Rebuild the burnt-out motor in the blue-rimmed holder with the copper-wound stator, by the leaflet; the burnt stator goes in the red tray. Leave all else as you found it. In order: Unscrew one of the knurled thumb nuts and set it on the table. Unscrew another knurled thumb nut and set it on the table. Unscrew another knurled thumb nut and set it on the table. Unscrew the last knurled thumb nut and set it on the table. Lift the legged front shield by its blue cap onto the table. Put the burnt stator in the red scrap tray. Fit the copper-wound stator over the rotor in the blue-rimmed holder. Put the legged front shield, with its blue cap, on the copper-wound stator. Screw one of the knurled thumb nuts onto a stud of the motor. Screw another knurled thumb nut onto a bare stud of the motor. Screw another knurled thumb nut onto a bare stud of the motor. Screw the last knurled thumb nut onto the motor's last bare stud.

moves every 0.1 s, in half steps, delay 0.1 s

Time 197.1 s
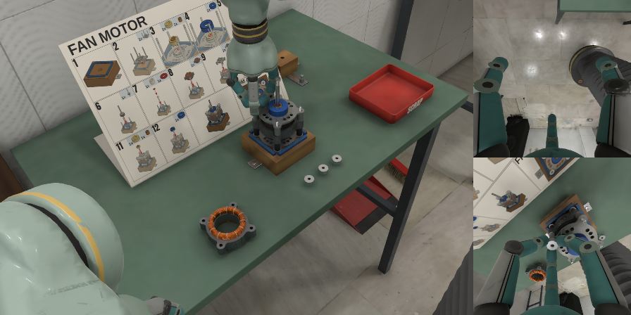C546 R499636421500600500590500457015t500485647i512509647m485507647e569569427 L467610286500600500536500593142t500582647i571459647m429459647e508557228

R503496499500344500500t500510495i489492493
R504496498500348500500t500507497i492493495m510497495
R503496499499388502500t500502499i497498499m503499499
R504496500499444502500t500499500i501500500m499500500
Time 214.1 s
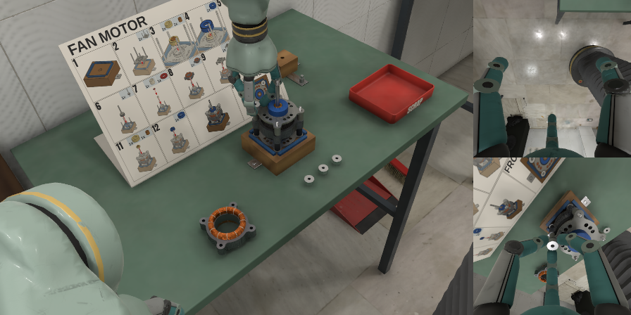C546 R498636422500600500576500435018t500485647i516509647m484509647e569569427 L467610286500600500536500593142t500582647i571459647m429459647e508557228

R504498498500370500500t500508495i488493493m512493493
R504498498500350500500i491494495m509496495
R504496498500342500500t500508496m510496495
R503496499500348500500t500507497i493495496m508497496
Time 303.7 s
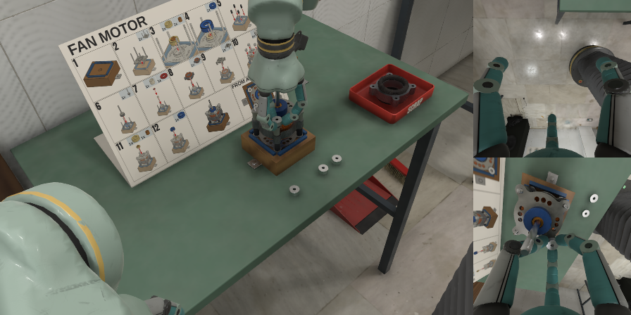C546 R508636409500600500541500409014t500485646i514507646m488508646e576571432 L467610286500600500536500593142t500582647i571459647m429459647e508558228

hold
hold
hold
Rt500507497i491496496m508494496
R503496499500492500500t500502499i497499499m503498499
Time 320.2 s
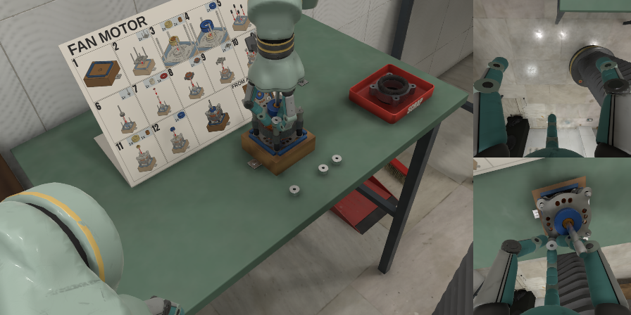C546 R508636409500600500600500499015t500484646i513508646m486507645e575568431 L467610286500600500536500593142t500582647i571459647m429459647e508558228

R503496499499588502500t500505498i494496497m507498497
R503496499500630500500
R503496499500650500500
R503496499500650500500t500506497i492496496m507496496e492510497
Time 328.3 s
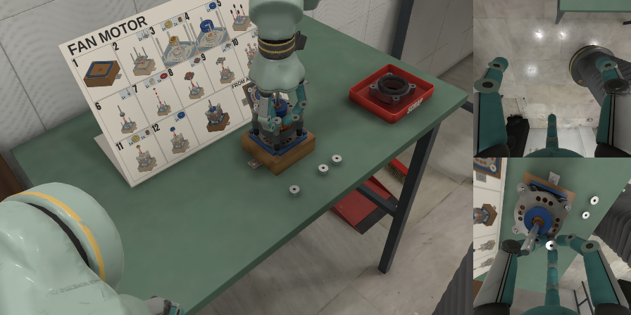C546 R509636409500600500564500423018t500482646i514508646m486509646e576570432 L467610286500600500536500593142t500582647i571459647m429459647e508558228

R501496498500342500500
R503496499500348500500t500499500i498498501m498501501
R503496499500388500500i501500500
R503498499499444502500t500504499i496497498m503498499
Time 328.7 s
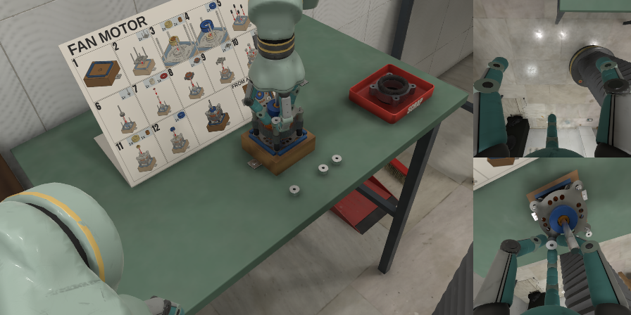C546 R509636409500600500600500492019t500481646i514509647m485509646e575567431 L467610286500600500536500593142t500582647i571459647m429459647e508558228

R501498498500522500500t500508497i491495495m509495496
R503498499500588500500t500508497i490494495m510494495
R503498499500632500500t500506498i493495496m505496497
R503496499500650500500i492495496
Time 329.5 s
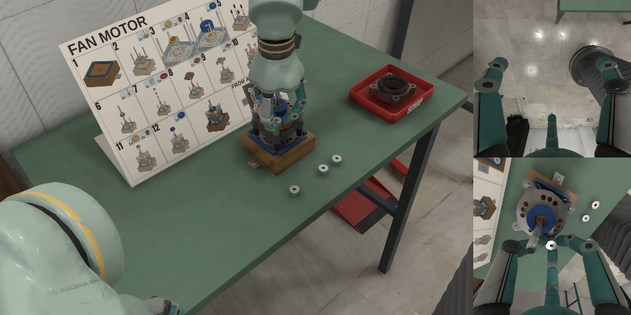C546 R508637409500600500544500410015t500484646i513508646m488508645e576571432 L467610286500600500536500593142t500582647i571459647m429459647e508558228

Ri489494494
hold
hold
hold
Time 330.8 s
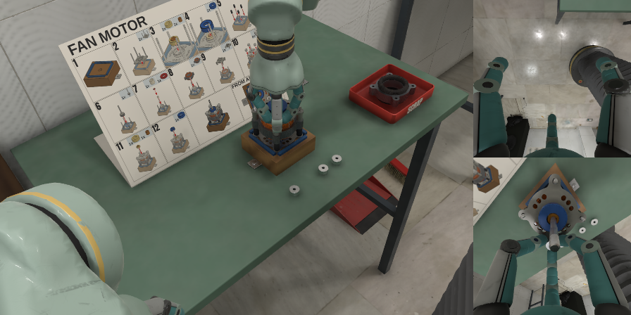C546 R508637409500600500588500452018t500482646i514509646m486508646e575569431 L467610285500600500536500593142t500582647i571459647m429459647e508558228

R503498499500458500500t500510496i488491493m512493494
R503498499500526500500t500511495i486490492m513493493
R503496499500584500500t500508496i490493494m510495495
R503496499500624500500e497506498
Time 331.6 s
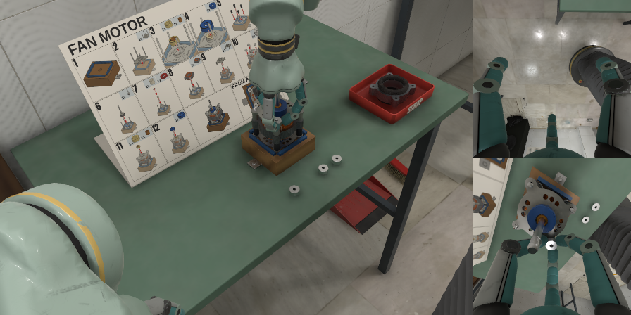C546 R508637409500600500555500416016t500482646i514508646m488509645e576569432 L467610285500600500536500593142t500582647i571459647m429459647e508558228

R502498501500418500500t500501500
R502498501500376500500
R503498499500366500500t500499500i499499500m500499500
R503498499500398500500t500504498i494496497m506497497
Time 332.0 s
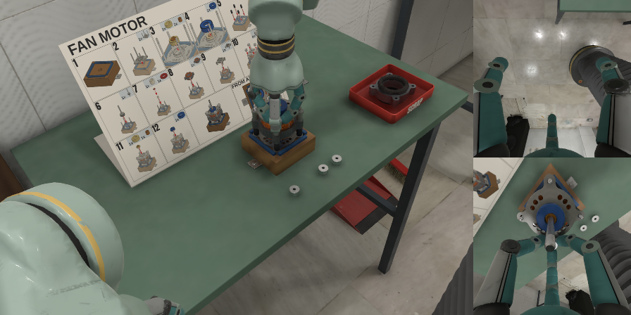C546 R508637409500600499589500455017t500482646i514509646m486507646e575568431 L467610285500600500536500593142t500582647i571459647m429459647e508558228

R503498499500448500500t500508496i489493494m512494494
R503498499502520501500t500512494i484489490m517491490
R502496501502582501500t500507497i490492494m510495495
R502496501500624500500i491493495
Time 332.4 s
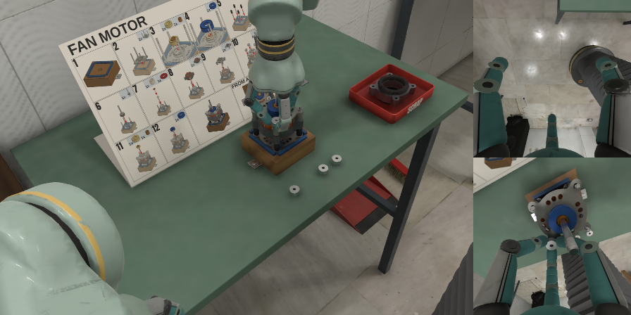C546 R509637409500600500592500461013t500484645i512508645m488507645e575568431 L467610286500600500536500593142t500582647i571459647m429459647e508558228

R502496501500634500500t500505498i493495496m507496496
R502496501500604500500t500502499i497498499m503498499
R502496501500552500500t500500499i499500500m500499500
R504496500500480500500
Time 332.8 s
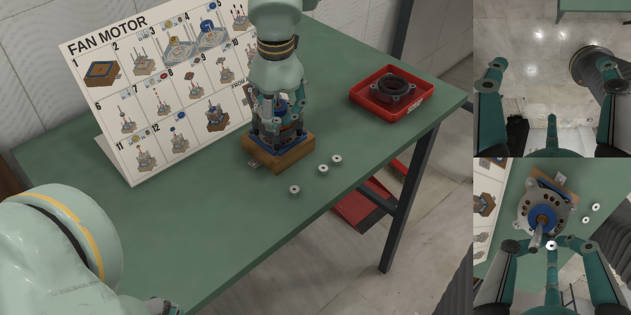C546 R508637409500600500557500418015t500483645i513508646m488508646e575569431 L467610285500600500536500593142t500582647i571459647m429459647e508558228

R504498500499418502500t500501500i499500499m501499499
R503498499499376502500
R503498499500366500500t500498501i500497500m501500500
R503498499502398501500t500502499i495494497m506497497
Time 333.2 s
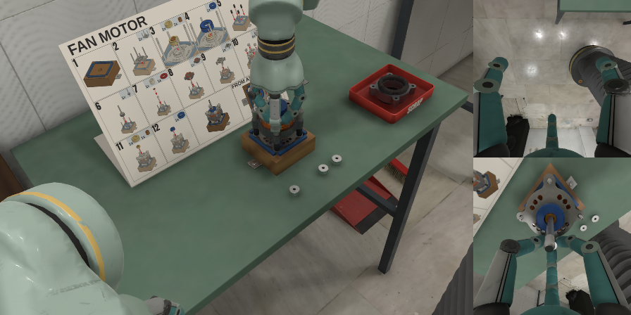C546 R508637409500600499589500455017t500482646i513510646m486507646e576568431 L467610286500600500536500593142t500582647i571459647m429459647e508558228

R503498499502448501500t500507497i489491494m512494494
R501498498500520500500t500511494i485489490m516492491
R500496500500582500500t500511495
R500496500500624500500t500511495
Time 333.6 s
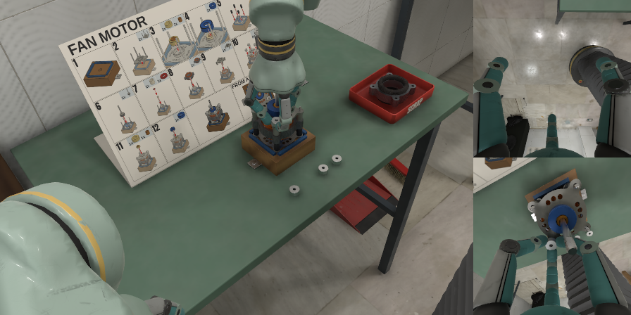C546 R509637409500600500592500461013t500483645i512508645m489507645e575568431 L467610286500600500536500593142t500582647i571459647m429459647e508558228

R502496501500636500500i485490491m513491492
R502496501500604500500m512490492
hold
R503496502500526500500
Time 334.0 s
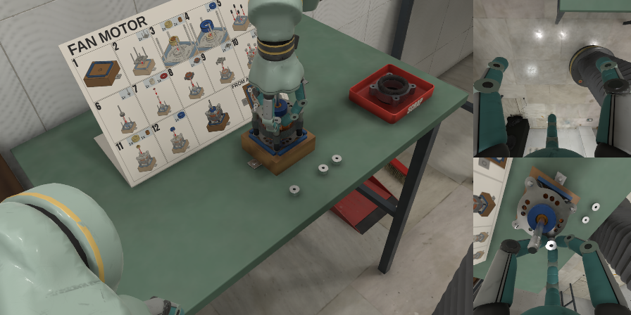C546 R508637409500600500557500418013t500483645i512507645m489507645e575570431 L467610285500600500536500593142t500582647i571459647m429459647e508558228

hold
hold
hold
Rt500508496i488493493m509492494
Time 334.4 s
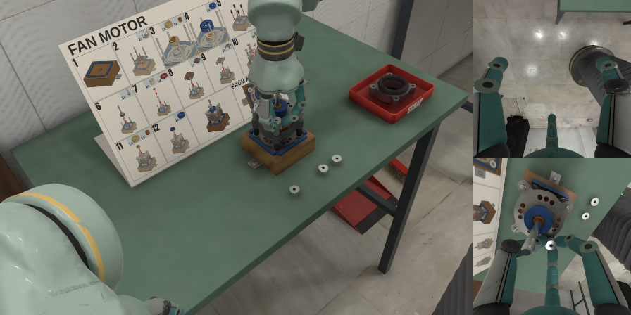C546 R508637409500600500551499414013t500483645i512507645m489507645e575570432 L467610285500600500536500593142t500582647i571459647m429459647e508558228

R502496501500492500500t500503499i496498498m503497498
R502496501499454502500t500499500i501500500m500501500
R502496501499410502500i500499500m501500500
R504498500501374503500t500501500i499499500
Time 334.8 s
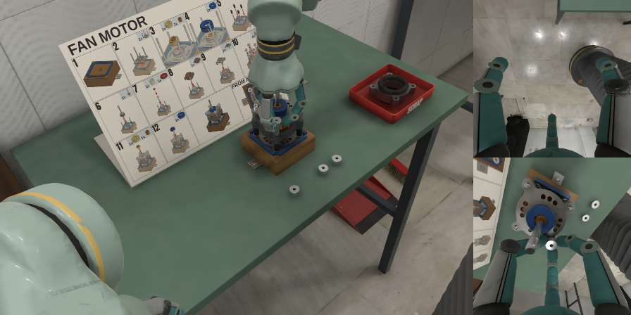C546 R508637409500600499561499421016t500482645i513509646m488508646e575570431 L467610285500600500536500593142t500582647i571459647m429459647e508558228

R503498499502366501500t500500501i499497499m501499499
R503498499502398501500t500505498i492493495m508495495
R503498499500448500500t500510495i486490491m514492492
R503496499500520500500t500512494i484489490m516492491
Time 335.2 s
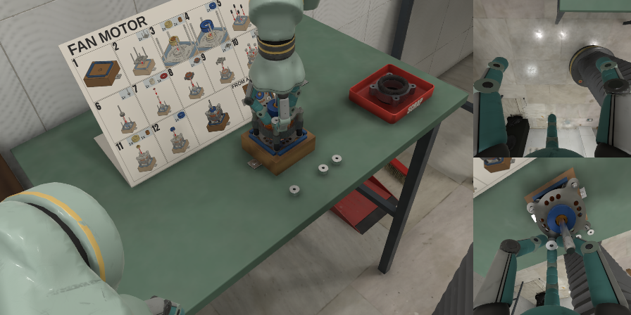C546 R509637409500600500596500473015t500483646i512509646m488507645e576568431 L467610286500600500536500593142t500582647i571459647m429459647e508558228

R503496499500582500500t500507497i490492494m511495495
R502496501500624500500m510495495
R502496501500634500500t500508496i489492493m511493494
R502496501500602500500t500510495i486492492m512491492
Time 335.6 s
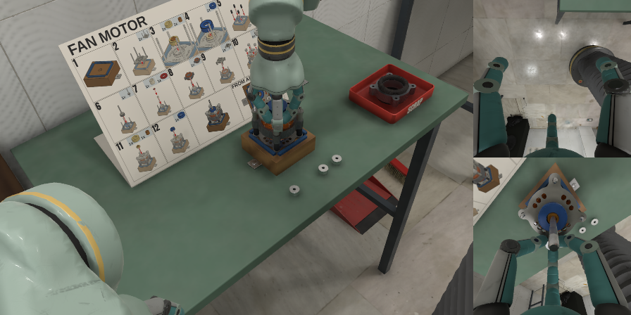C546 R508637409500600500578500437014t500483645i512507645m489508645e576569431 L467610286500600500536500593142t500582647i571459647m429459647e508558228

R502496501500560500500t500511495i484492491m513490492
Rt500509496i487494493m510491493
Rt500507497i489495494m509492495
Rt500508496i487493493m510491493
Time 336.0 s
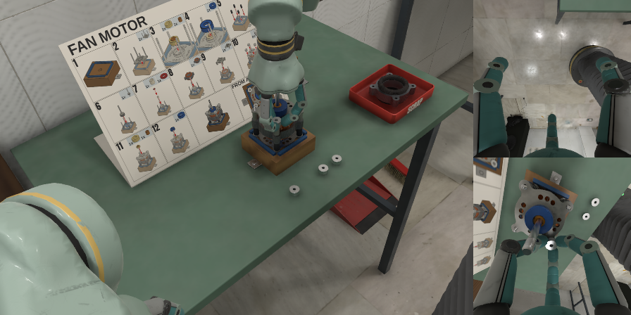C546 R508637409500600500551500414013t500483645i512508645m489508645e575570432 L467610285500600500536500593142t500582647i571459647m429459647e508558228

Rt500510495i485492492m512490492
Rt500508497i488494494m510492494
Rt500503499i496498498m503497498
R504496500500492500500t500499500i501500500m499500500
R504498500500454500500m500500499
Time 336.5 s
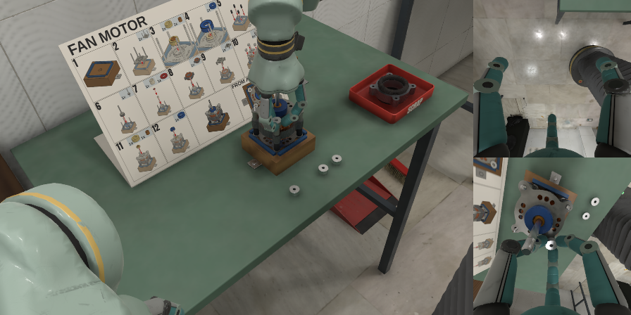C546 R508637409500600500552500414016t500483646i513508646m488509646e575570432 L467610285500600500536500593142t500582647i571459647m429459647e508558228

R503498499500410500500m501499500
R503498499500374500500t500501500
R503498499500364500500t500499501m500499500
R503498499500398500500t500504498i493495496m507496496
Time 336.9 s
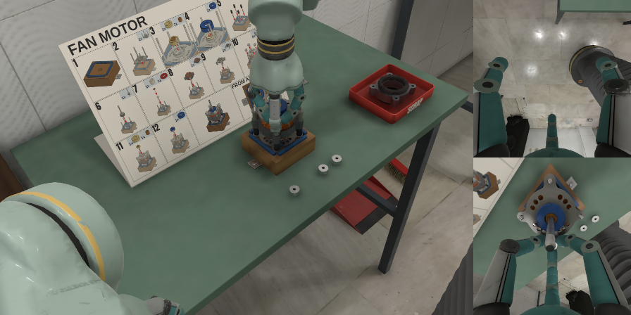C546 R508637409500600500585500447017t500482646i514509646m486508646e575569431 L467610286500600500536500593142t500582647i571459647m429459647e508558228

R503498499500448500500t500510495i486491492m513492492
R503496499499522502500t500512494i484490490m516491490
R501496498499582502500t500507498i491493495m510495495
R500496500500624500500t500507497i491492494
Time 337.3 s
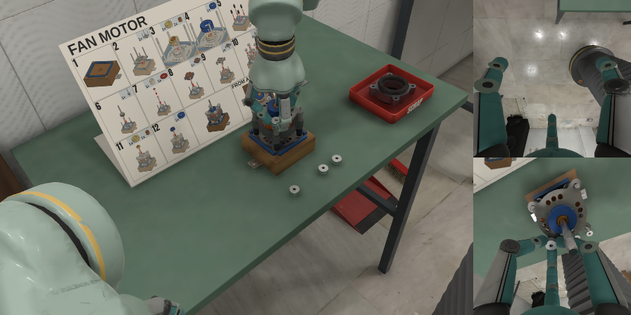C546 R509637409500600499592500461013t500483645i511508645m489507645e576569431 L467610286500600500536500593142t500582647i571459647m429459647e508558228

R502496501500634500500t500506497i491493495m509494495
R502496501500602500500t500508496i488493493m510493494
R502496501500560500500t500509496i487492492m512491493
Rt500511495i485491491m513490491
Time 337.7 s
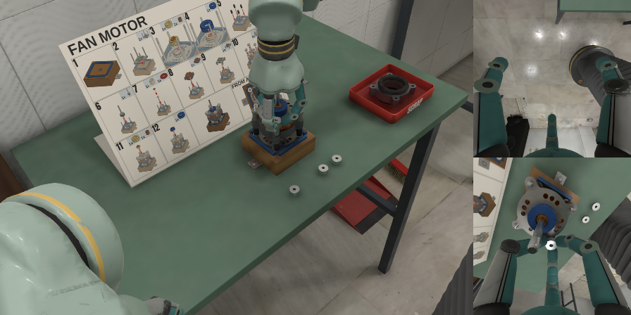C546 R508637409500600499557500418014t500483645i512508645m489508645e576570432 L467610285500600500536500593142t500582647i571459647m429459647e508558228

hold
Rt500510495
hold
Rt500508497i489493494m510493494
Rt500503499i496498498m503497498
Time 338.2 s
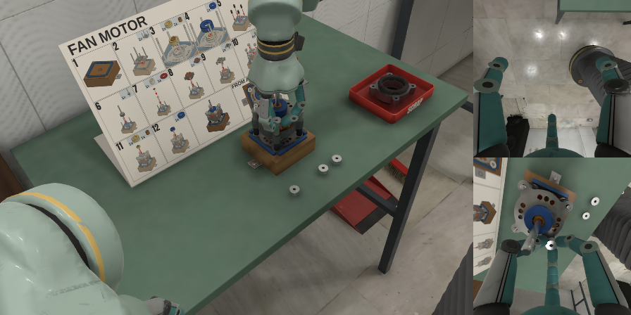C546 R508637409500600499551500414013t500483645i512508645m489508645e575571432 L467610285500600500536500593142t500582647i571459647m429459647e508558228

R504496500500490500500t500499500i501500500m499500500
R504496500500452500500t500500499i499500500m501500500
R504498500500410500500i499499500m501499500
R503498499500374500500
R503498499502366501500t500499501i500498500m501499500
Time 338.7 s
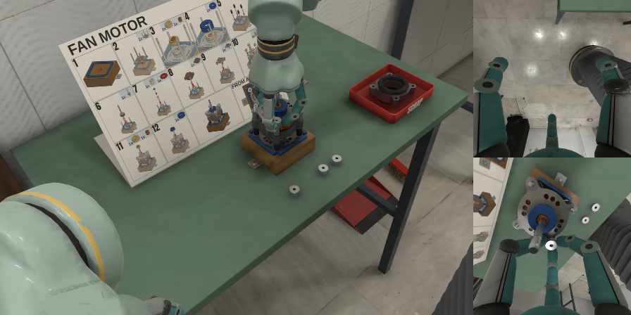C546 R508637409500600499573500432016t500482645i512509646m487508646e575569431 L467610286500600500536500593142t500582647i571459647m429459647e508558228

R503498499499398502500t500503500i495494497m506497497
R503498499500448500500t500507498i490492494m512495494
R502498501500520500500t500510495i486490491m515492491e492500495
R502496501500582500500t500507497i490492494m511495494
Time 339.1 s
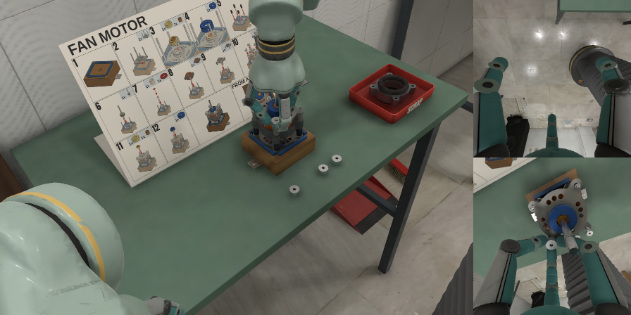C546 R509637409500600500597500475014t500483646i511509646m488506646e575568431 L467610285500600500536500593142t500582647i571459647m429459647e508558228

R502496501500624500500t500506497
R502496501500636500500t500507496i488492493m512493493
R502496501500604500500t500509495i486491491m513492492
Rt500511495i484491490m515491491
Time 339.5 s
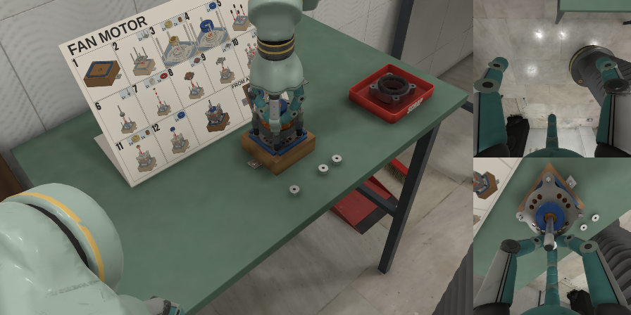C546 R508637409500600499572499431014t500483645i512508646m488507645e575569431 L467610285500600500536500593142t500582647i571459647m429459647e508558228

R503496502500526500500t500510495m514491491
hold
hold
hold
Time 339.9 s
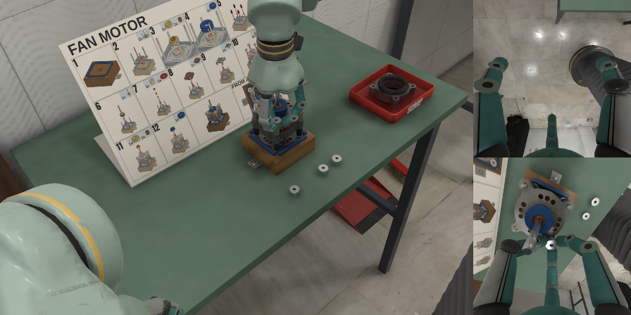C546 R508637409500600499552499414014t500483645i512508646m488507645e575570432 L467610285500600500536500593142t500582647i571459647m429459647e508558228

Rt500508497i488493493m511493494
R503496502502492501500t500503499i496498498m504498498
R503496502502454501500t500499500i500500501m500501500
R503496502502410501500t500500499i499500500m500500499
R504498500500374500500i499499499m501499499
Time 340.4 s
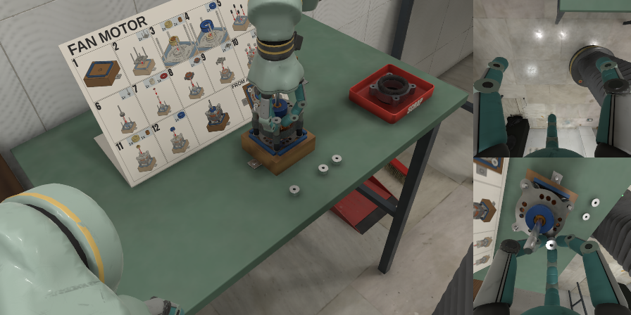C546 R508637409500600500561500421017t500482645i513509647m487508646e575569431 L467610285500600500536500593142t500582647i571459647m429459647e508558228

R504498500500366500500t500499501i498497499m501499500
R503498499500398500500t500504499i492493496m508496497
R503498499499448502500t500510496i487490492m514493493
R501498498500522500500t500513494i484488490m517492490
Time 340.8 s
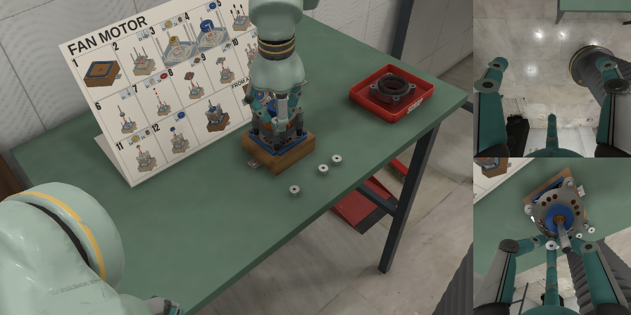C546 R509637409500600500595500469016t500482645i512509646m486506646e575568431 L467610286500600500536500593142t500582647i571459647m429459647e508558228

R501496498500582500500t500507497i490491494m511496495
R503496499500624500500m511497495
R503496499500634500500
R502498501500602500500t500509496i486492492m510493494
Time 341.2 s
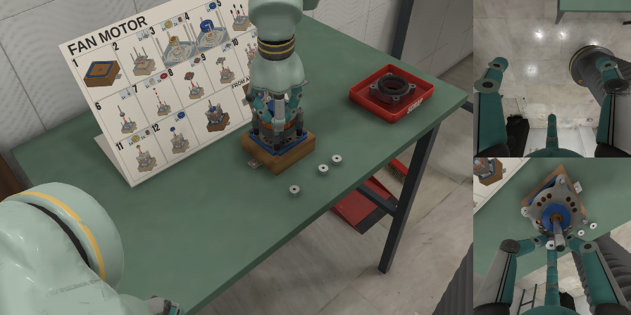C546 R509637409500600500578500437014t500483645i513507646m489508645e575569431 L467610286500600500536500593142t500582647i571459647m429459647e508558228

R502498501500560500500t500510495i484493491m511489492
Ri483495491m509488493
Rt500510495i482495490m510487492
Rt500511495i481495490m510486492
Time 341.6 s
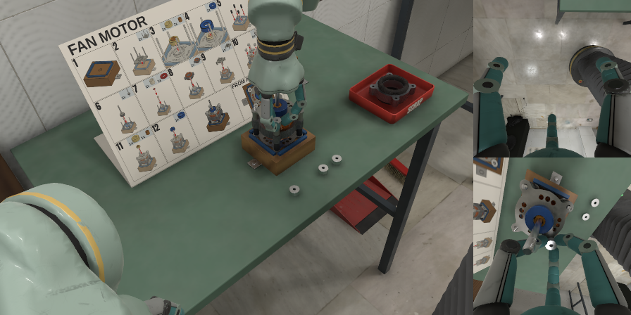C546 R508637409500600500552500415013t500483645i513505646m490509645e575570432 L467610285500600500536500593142t500582647i571459647m429459647e508558228

hold
Rt500508496i486496493m509491494
Rt500503499i495498498m503496498
Rt500499500i501500500m500501500
Rt500498500i502500500m499501500
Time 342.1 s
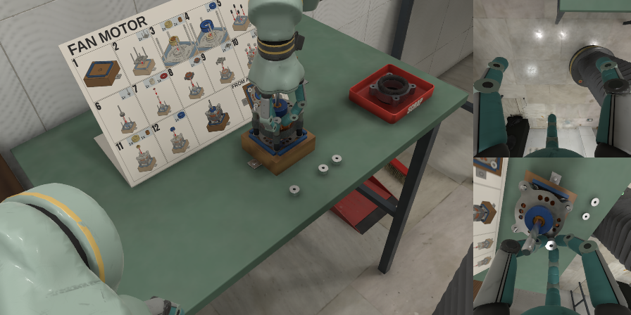C546 R508637409500600500551500414015t500483645i514506646m489510646e575570432 L467610285500600500536500593142t500582647i571459647m429459647e508558228

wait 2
Rt500501500
Rt500502500m500498500
R503494499t500501500i501501499m499499499
R503476499m498499499
R504454498500502500500
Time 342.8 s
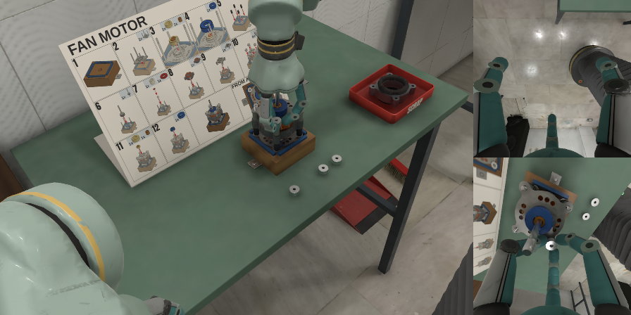C546 R508637409500600500551500414018t500482645i515507646m488511645e575570432 L467610286500600500536500593142t500582647i571459647m429459647e508558228

R512426496500508500500
R524412492500518500500t500499501i503502501m497501501
R543434484500536500500t500497501i503503501m496501501
R562476480500552500500m496501501
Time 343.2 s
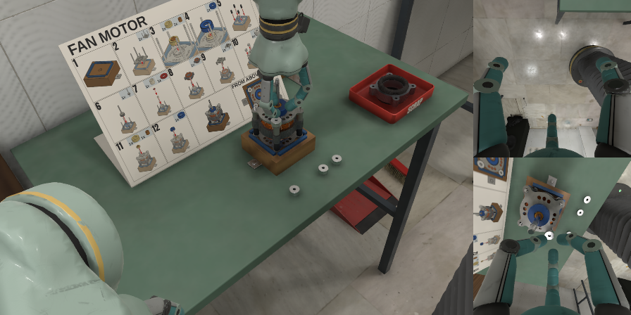C546 R510626409500600500546500411021t500482646i517508646m486510645e577565431 L467610286500600500536500593142t500582647i571459647m429459647e508558228

R576532477500566500500t500498501m497500501
R582576476500572500500e540548537
R580606475500570500500t500499500
R572620477500564500500
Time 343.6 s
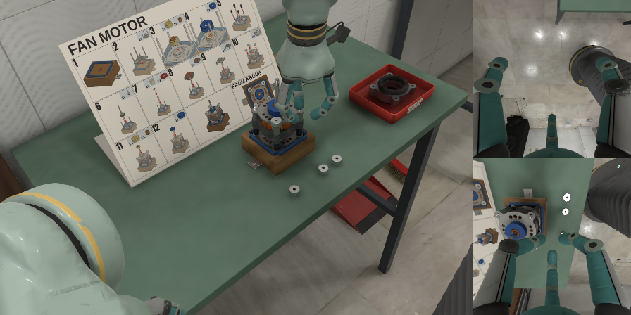C546 R523633405500600501508501400026t500479647i519510646m482511646e585569438 L467610286500600500536500593142t500582647i571459647m429459647e508558228

R558624480498550499500
R540620485498536499500
R524600492
R513574494
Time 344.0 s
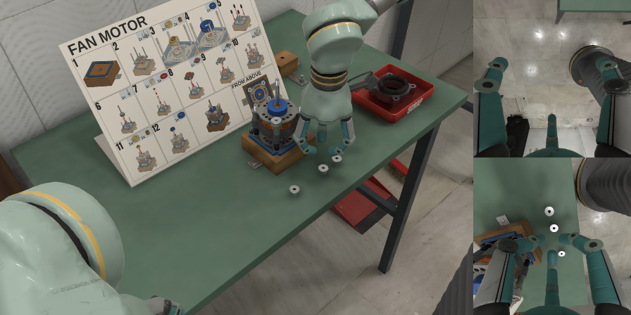C546 R530651402500600500486500401026t500479646i519510646m482511646e588578440 L467610286500600500536500593142t500582647i571459647m429459647e508558228

R507542497
hold
hold
hold
